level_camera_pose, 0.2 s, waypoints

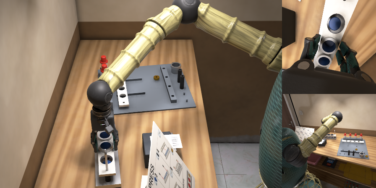R -148 997 1065, 1 100 0, -99 1 -12, 60. Base. Camera 1088, -1 59 81, 100 2 0
R463749516501600500401501488060 B500500500

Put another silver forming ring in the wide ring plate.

R463749516501600499401501488063
